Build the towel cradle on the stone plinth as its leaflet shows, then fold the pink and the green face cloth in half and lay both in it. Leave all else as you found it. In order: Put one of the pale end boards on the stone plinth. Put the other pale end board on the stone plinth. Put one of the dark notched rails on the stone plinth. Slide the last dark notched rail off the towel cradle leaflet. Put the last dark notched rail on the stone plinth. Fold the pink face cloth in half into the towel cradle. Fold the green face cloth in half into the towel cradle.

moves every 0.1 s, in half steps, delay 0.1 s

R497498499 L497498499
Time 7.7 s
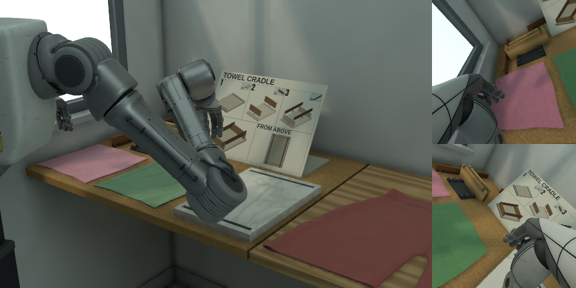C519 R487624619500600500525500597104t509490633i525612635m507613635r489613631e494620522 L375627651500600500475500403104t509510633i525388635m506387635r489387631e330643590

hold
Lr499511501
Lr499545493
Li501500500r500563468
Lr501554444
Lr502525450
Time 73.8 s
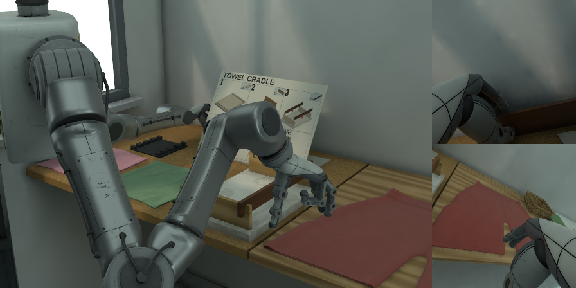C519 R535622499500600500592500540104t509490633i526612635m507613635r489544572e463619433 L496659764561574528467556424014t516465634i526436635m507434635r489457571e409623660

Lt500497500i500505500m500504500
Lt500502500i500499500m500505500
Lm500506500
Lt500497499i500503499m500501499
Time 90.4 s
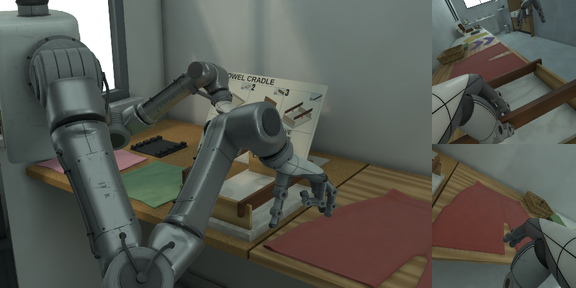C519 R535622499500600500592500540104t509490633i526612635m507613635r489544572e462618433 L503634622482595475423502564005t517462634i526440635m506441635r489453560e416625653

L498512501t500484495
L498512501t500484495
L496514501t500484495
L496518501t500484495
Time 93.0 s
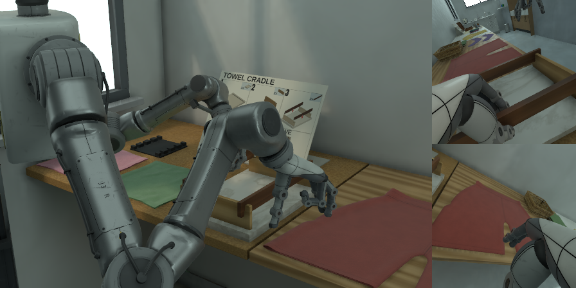C519 R535622499500600500592500540104t509490633i526612635m507613635r489544572e462618433 L503644622483595475423503564010t516465634i526438636m507439635r489453560e413628651

Lt500501500
Lt500499500
L498496501
L498490501m500501500
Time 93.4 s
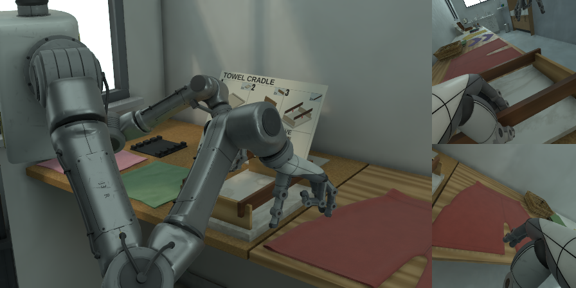C519 R535622499500600500592500540104t509490633i526612635m507613635r489544572e462618433 L503644622483595475423503564013t516465634i526436636m507437635r489453560e413628652

L498484501m500500499r500501501
L498482501i500498500m500497500r500502505
L498486501r500503507
Lr500503507
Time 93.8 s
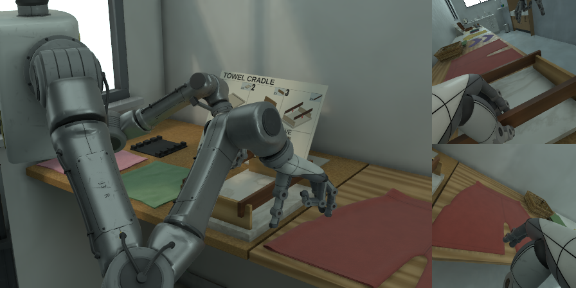C519 R535622499500600500592500540104t509490633i526612635m507613635r489544572e463618433 L503642622483595475423503564013t516465634i526435636m507436635r489455563e413627652

Lr500501505
Lt500499500i500502500m499501500r500500504
Lt501496500i500506500m499504500
hold
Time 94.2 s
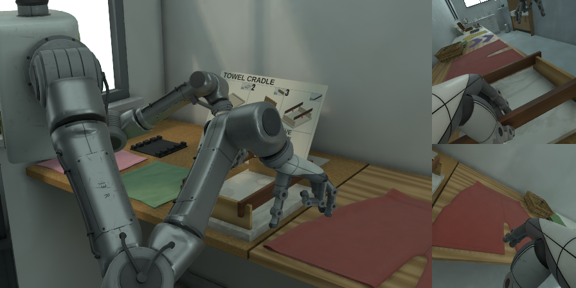C519 R535622499500600500592500540104t509490633i526612635m507613635r489544572e462618433 L503641622483595475423503564014t516464634i526435636m507435635r489456570e414627652

Lt500501500i500506499m500504500
Li500501499m500504500
Lm500504500
Lm500504500
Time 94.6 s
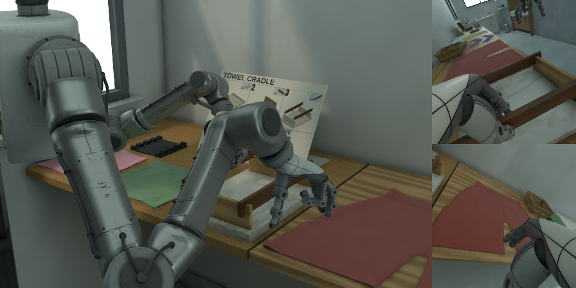C519 R535622499500600500592500540104t509490633i526612635m507613635r489544572e462618433 L503641622483595475423503564009t516465634i526439635m506440635r489456571e414627652

Lt500499500m501500500
Lt501492498i499503499m500502498r500500499
Lt501486496i498506498m500505497r500500497
L496496499t502483495i498507498m499508496
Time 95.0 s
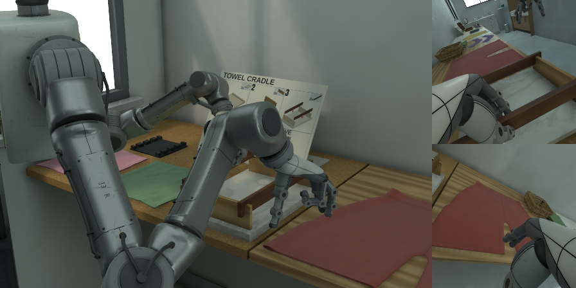C519 R535622499500600500592500540104t509490633i526612635m507613635r489544572e462618433 L503641622483595475423503564007t516463634i526439635m507441635r489456570e414627652

L496492499t501485495r500500497
L498488501t501485495i499508497m499508496r500500497
L498490501t501485495i499508497r500500497
L498494501t501485495r500499497
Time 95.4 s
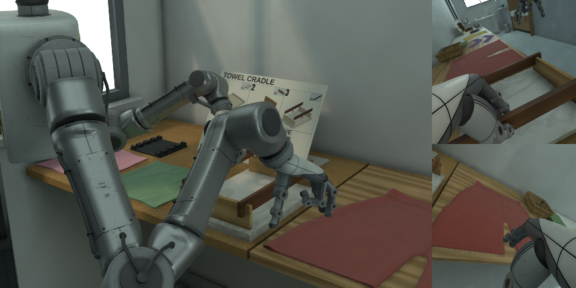C519 R535622499500600500592500540104t509490633i526612635m507613635r489544572e462618433 L503640622483595475423503564005t517462634i525440635m507441635r489456566e414626653

Lt501485495r500499497
Lt501485495r500499497
Lt501485495r500499497
L498494501t501485495
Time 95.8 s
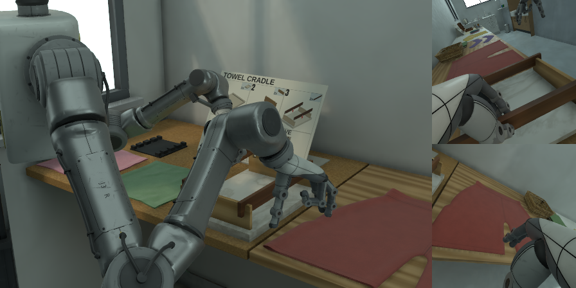C519 R535622499500600500592500540104t509490633i526612635m507613635r489544572e462618433 L503640622483595475423503564005t516462634i525440635m507441635r489455562e414626653

L498492501t501485495r500499498
Lt500485495r500499499
Lt500485495
Lt500485495
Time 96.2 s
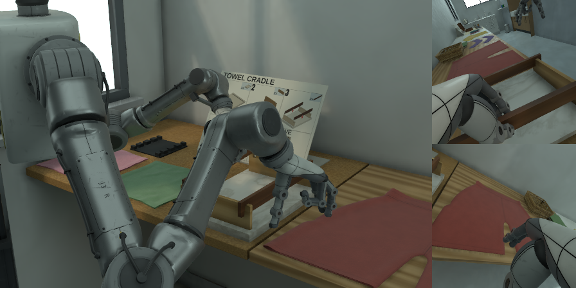C519 R535622499500600500592500540104t509490633i526612635m507613635r489544572e462618433 L503639622483595475423503564005t516462634i525440635m507441635r489453560e414626653

Lt500485495
Lt500485495m500507497
L498496501497504497500t500485495
L499496503496508495500t500485495
Lt500485495
L497500503497502499500t500485495
L496506501t500485495e502506493
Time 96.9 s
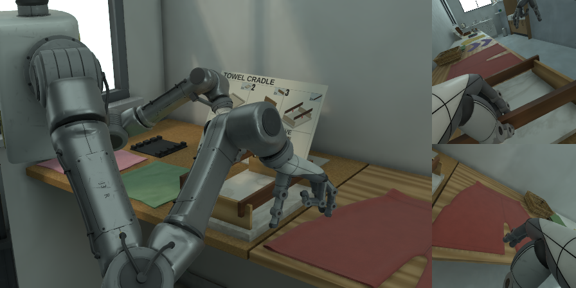C519 R535622499500600500592500540104t509490633i526612635m507613635r489544572e462618433 L504639622484595474426505567005t516462634i525440635m507441635r489453560e414626653

L498512501496500501500t500485495
L501516502t500485495
L499520503497500503500t500485495
L499522503497500503500t500485495
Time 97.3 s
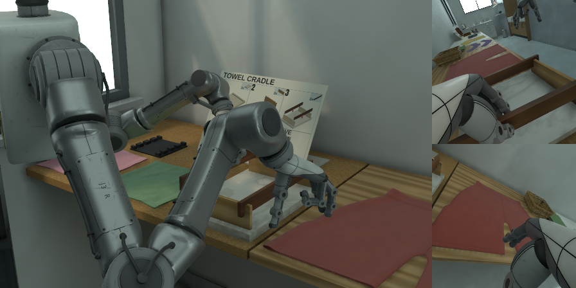C519 R535622499500600500592500540104t509490633i526612635m507613635r489544572e463619433 L504642622483595472426506566005t516462634i525440635m507441635r489453560e414627652

L498518501496500501500t500485495
L498510501498500501500t500485495
Lt500485495
Lt500485495
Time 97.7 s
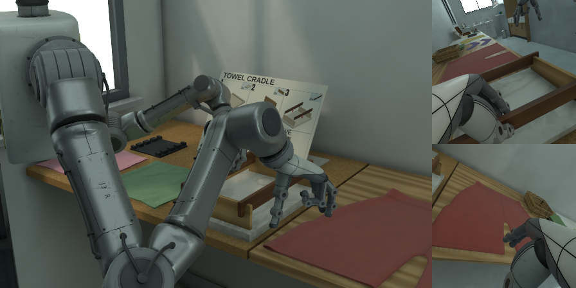C519 R535622499500600500592500540104t509490633i526612635m507613635r489544572e463619433 L504645622481594470425506566005t516462634i525440635m507441635r489453560e414628651

Lt500485495
Lt500485495
Lt500485495
Rt501504501i500498501m500498500 Lt500489496i499505498m499506497
Rt501507501i500494501m500495500 Lt500496499i500502499m500502499
Rt502510500i500491500m500492500 Lt500501500i500499500m500499500
Rt502510500i500492499m500490500
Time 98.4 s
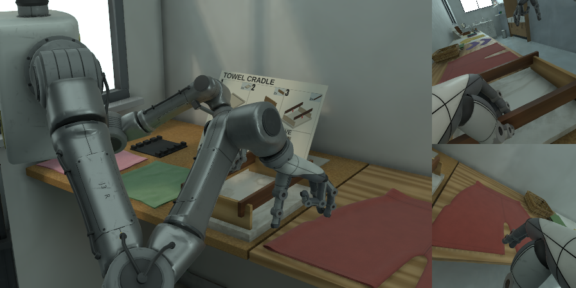C519 R535622499500600500592500540093t510497634i526605637m506608635r489544572e463619433 L504645622481594470425506566007t516463634i526439635m508440635r489453560e414628651

Rt502510500m500489500 Lt500501500i500499500m500499500
Rt502510500i500495499m500489500 Li500499500m500499500
Rt502510500i500493500m500489500 Lt500503500i500497500m500497500
Rt502510500i500490500m500489500 Lt499506500i500494500m500492500r500501503
